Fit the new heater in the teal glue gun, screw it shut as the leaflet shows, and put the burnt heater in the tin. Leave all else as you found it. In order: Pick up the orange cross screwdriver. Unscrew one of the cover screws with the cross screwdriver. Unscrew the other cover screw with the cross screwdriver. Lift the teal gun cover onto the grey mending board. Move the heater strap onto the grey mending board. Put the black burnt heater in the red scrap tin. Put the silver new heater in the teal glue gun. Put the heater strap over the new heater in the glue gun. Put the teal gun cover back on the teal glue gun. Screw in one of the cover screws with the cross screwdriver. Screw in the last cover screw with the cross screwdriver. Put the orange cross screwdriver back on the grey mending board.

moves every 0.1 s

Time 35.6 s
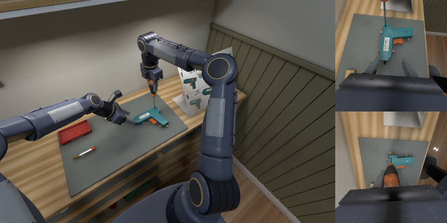C550 R480621394500600500575500434033e538562341 L453646366550580533556500417064e403564279

R501501499500442500500e505511508
R501499499500465500500
R501497499500494500500
R500496498500526500500
R500496498500548500500
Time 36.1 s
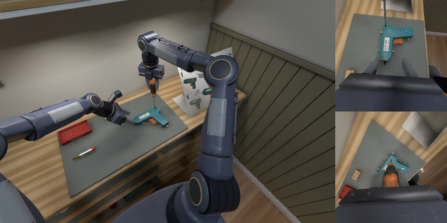C550 R480621394500600500594500466033e540563342 L453647366550580533556500417064e403564279

R500498498500558499500
R500499499500560499500
R499499499500562500500e494495497
R500499499500560500500
R500499499500561500500
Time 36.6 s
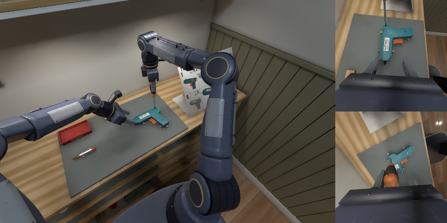C550 R480621394500600499515499401033e537559340 L453647366550580533556500417064e403564279

R500498499500562500500
R500498498500561500500
R500499498500560500500e494496497
R500499499500562500500
R500499499500561500500
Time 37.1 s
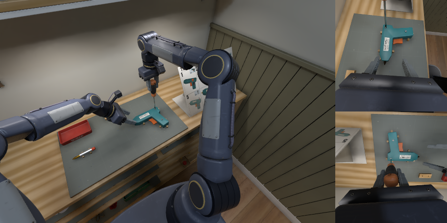C550 R480621394500600500417500444033e534556336 L453647366550580533556500417064e403564279

R500498499500560500500
R500499498500561500500
R500499499500562500500
R500499499500561500500e493498497
R500498499500560500500
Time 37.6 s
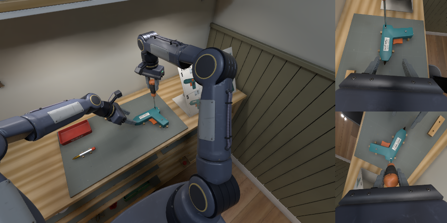C550 R480621394500600500413500549033e530553333 L453647366550580533556500417064e403564279

R500499499500561500500
R500498499500561500500
R500499499500561500500
R500499498500560500500
R500500498500556500500e493498498
